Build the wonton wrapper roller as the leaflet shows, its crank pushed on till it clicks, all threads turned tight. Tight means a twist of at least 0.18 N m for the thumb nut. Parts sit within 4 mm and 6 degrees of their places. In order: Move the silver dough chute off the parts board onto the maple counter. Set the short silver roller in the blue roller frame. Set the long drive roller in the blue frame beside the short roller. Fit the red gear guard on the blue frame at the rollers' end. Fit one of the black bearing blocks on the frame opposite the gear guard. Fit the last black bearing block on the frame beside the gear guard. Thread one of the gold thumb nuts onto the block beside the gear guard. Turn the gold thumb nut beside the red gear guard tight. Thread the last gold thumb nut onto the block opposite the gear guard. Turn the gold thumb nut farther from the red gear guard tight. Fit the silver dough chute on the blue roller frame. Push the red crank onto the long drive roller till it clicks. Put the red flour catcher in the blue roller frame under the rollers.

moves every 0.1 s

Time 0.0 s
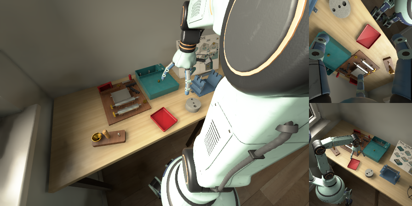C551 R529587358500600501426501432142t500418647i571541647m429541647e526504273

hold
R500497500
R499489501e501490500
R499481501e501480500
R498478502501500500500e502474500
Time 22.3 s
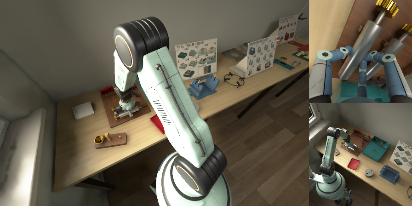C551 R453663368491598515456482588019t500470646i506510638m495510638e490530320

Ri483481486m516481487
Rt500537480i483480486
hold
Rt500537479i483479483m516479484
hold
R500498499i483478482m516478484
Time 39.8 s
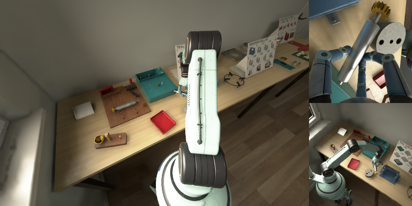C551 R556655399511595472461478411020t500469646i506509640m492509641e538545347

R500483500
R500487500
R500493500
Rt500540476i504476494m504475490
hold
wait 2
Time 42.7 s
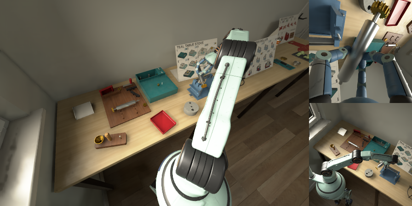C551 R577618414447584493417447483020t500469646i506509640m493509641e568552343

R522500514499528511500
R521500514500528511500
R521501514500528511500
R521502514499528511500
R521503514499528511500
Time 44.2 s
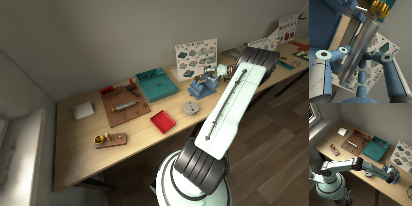C551 R598630430443557559475419553020t500469646i506509640m493509641e582554336

hold
R500501499502500501500
R501503499503500502500
R501506498504500503500
R501508498506500503500
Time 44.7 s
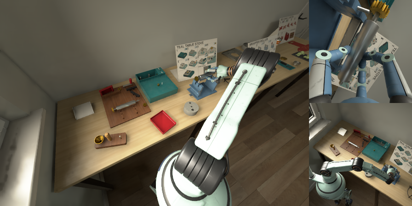C551 R598632430442553562476416550020t500469646i506509640m493509641e584555336

R501511498506501504500
R501513499505501503500
R501515499503500502500
R500515499
R500513499
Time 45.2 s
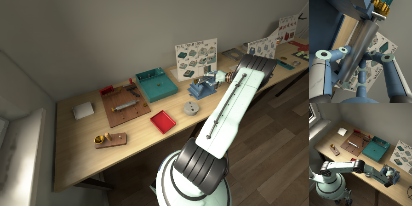C551 R599639430440545566481412543020t500469646i506509640m493509641e586561337

R500511500
R500508500
R500505500
R500504499
R500503499
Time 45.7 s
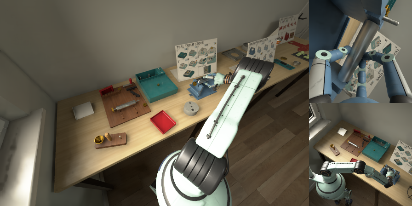C551 R599644430440546566480412543020t500469646i506509640m493509641e587564338

hold
hold
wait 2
R500500500t500532484i501483496m503482493
Rt500512496i499496499m502495498
Rt500499500i501500500m499500500
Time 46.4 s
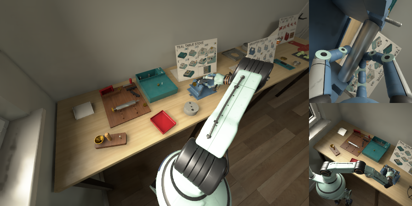C551 R599644430440546566480412543021t500467646i506509640m493510641e587565338

Rt500497500i503502500m497501500
Rt500496500i505502501m495502501
Rt500494499i519508504m482507503
Rt500494500i518507505m479507504
Rt500499500i515505504m483506504
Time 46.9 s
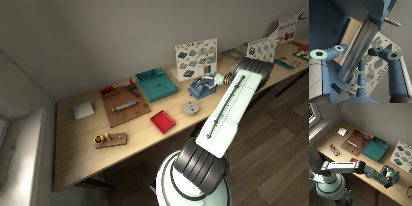C551 R599644430440546566480412543046t500459646i523516645m481513642e587564339

R500500501t500505500i508502502m483506504
Ri505501501m483506504
R500501501m482507505
R500500501i502500501m482508505
R501500501m482508505
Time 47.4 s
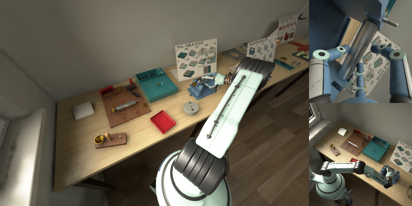C550 R599643429440546566480412543057t500464646i530517646m466518647e588564338

R502500500m488507503
R503498497m505499499
R505496494m509497499
R507494491m509496499
R511492488
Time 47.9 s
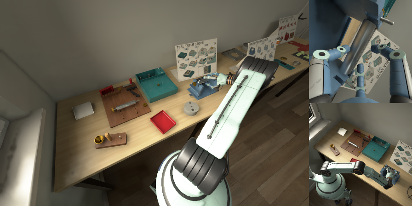C551 R602641426440546566480412543055t500465646i530517647m468518647e589563336

R513489487499500500500t500494500i505503500m497502499
R509481491495499500500
R500474496490497501500
R481475496486497499500
R463481493483497497500
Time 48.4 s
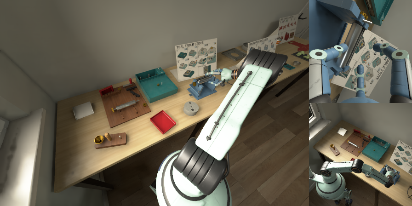C551 R600631422439556556478420556066t500459646i535520647m464520646e586555333

R450490489482498495500
R444499487483498493500
R443504486485498493500
R443505486485499493500
R443505486484499493500
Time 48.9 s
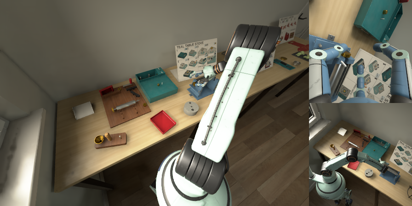C551 R570632414446576535469444577066t500459646i535520647m464521646e566537333

R443504486485498494500
R443504487485498494500
R444505487485499493500
R444505487485499493500
R444505486486499493500
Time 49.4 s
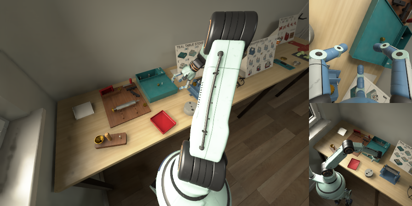C551 R539635407455589510463471588066t500459646i535520647m464521646e546529333

R444505487489499494500
R442505486492500494500
R444505485495500493500
R444505485499500493500
R443505486501500494500
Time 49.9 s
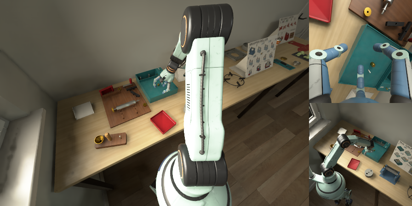C551 R508638399467594501460485590066t500459646i535520647m464521646e528526330

R443505485502500494500
R443506485503500493500
R443506485503500493500
R443505485503500494500
R443505485503500494500
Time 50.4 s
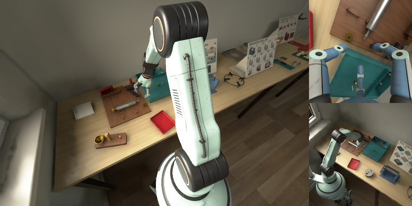C551 R476641391479598506458486590066t500459646i535520647m464521646e512524325

R444505486503501494500
R444506486503501494500
R447508486503500494500
R452511488503500495500
R466516491503500497500
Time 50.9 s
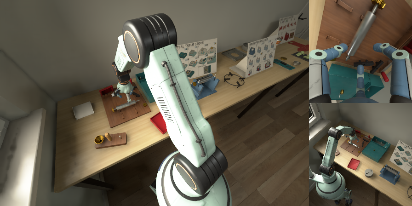C551 R448646384491599512457485589066t500459646i535520647m464521646e495529322

R480521494503500498500
R492521498503500500500
R498517500
R501510500
hold
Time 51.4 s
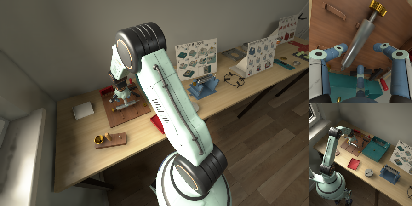C551 R445654383491599515457483589066t500459646i535520647m464521646e489534324

hold
hold
R500504500501499500500
R500509500
R500512500
R501512500
